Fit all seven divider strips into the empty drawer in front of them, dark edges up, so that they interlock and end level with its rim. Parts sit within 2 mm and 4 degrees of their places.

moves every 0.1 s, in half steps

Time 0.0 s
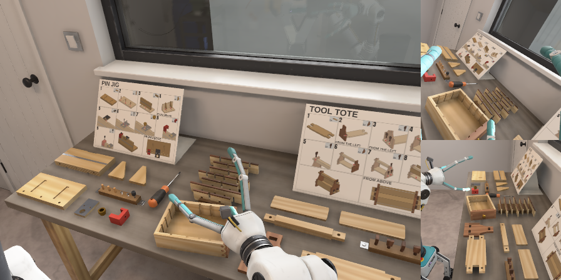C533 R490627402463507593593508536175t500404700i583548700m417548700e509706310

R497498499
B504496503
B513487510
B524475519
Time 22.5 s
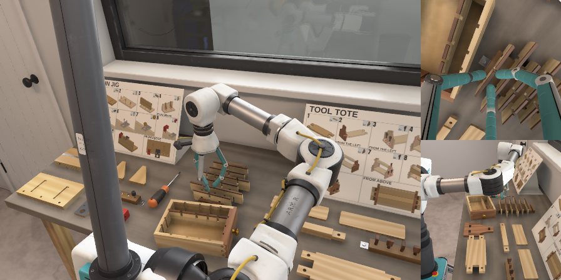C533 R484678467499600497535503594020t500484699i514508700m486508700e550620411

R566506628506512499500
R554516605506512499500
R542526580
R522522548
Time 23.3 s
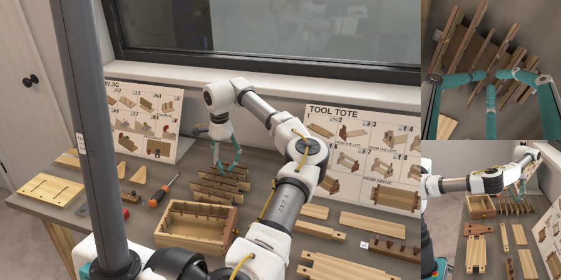C533 R495682488500600500541500591020t500484699i514508700m486508700e545622415

hold
R497508499
R497518499499502498500
R497530499
R496534498t500503500i497499500m503499500
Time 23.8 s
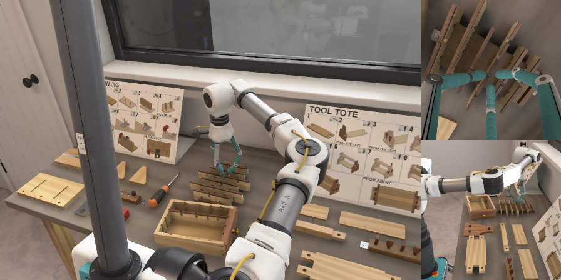C533 R495684488500600500542500591020t500484699i514508700m486508700e545623415

R496532498500500500500t500505500i495498500m504497500
R498526497t500505500i495498500m504497500
R499516498t500505500i495497500m504497500
R497510499t500505500i496497500m505498500
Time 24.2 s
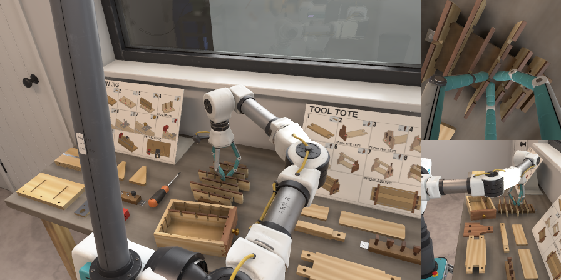C533 R495689488500600500542500591009t500489700i509506700m491505700e545626415

Rt500500499i496497500m505497500
Rt500499500i500499500m505497500
Rt500502499i499498499m501498499
Rt500508498i495496497m504497497
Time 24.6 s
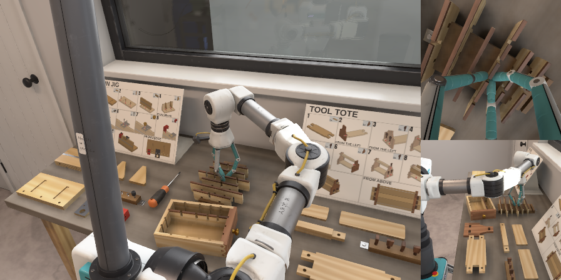C533 R495690488500600500542500591005t500488700i507504700m495504700e545626415

Rt500511497i488493495m510493495
Rt500513496i486491494m514491494
hold
R499496498m513491494
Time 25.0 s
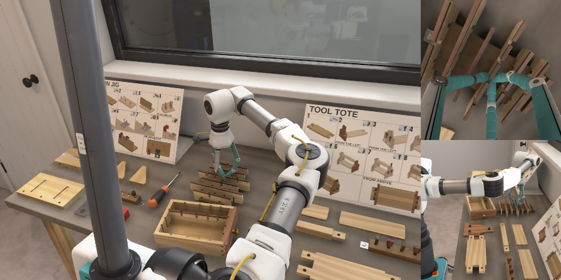C533 R495690488500600500542500591001t500491699i505504699m496504699e545626415

R499492498m512492494
R497476499
R497456499
R495424496500504500500
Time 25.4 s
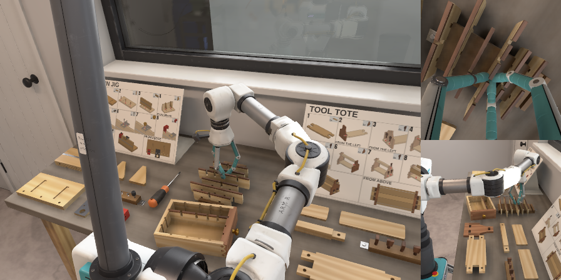C533 R495687488500600500542500591001t500491699i505504699m496504699e545625415

R493400488500514500500
R481400460500552500500
R467422431500592500500
R457454407500624500500e533470473
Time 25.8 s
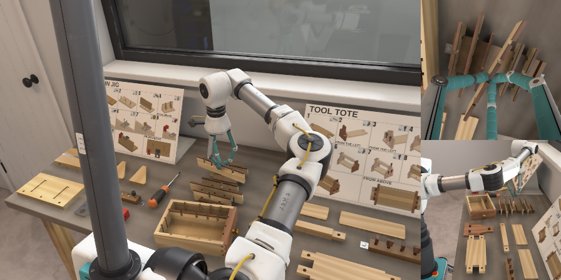C533 R492673482500600500566500575001t500491699i505504699m496504699e546618413

R452476394500640500500
R450490390500646500500
R449496388498648501500
R450498390498650501500
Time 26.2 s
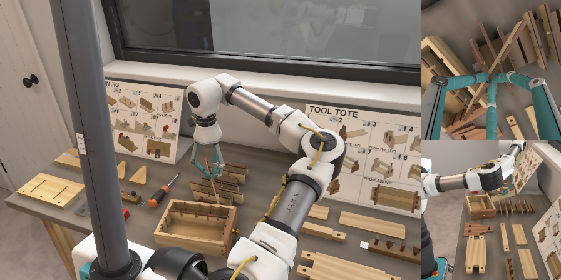C533 R485671466500600501600500508001t500491699i505504699m496504699e551614409

R450498390498650501500
R451498389498650501500e517472478
R451498389498650501500e514466477
R449498388498650501500e508458479
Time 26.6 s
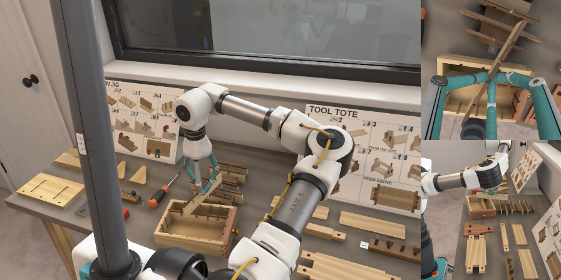C533 R478671449500600501575500434001t500491699i505504699m496504699e554610405

R450498390498650501500
R451500392498648501500
R454504397498640501500
R460512412498618501500
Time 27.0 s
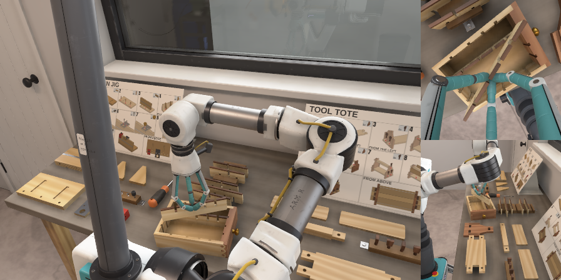C533 R470672432500600501507501400001t500491699i505504699m496504699e554603402

R470520432498592501500
R480518459498558501500
hold
hold
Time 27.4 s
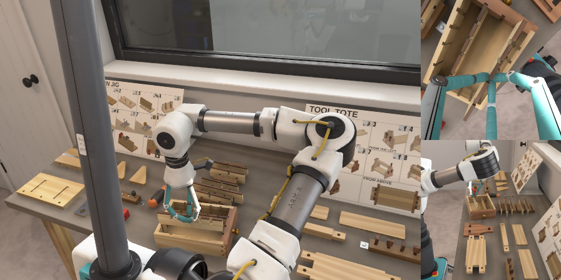C533 R467674426500600500475500403001t500491699i505504699m496504699e553600402

hold
hold
hold
R497500499503502498500
R497502499505502497500
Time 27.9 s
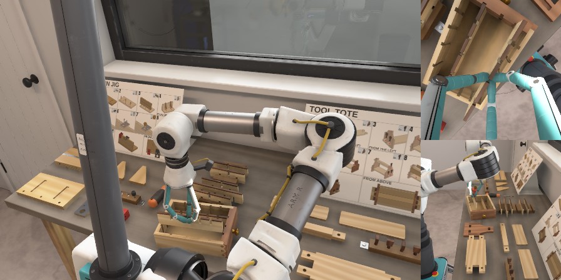C533 R467674425500600501474501403001t500491699i505504699m496504699e553600402

R497506499507502496500
R497508499
R497512499
R497512499
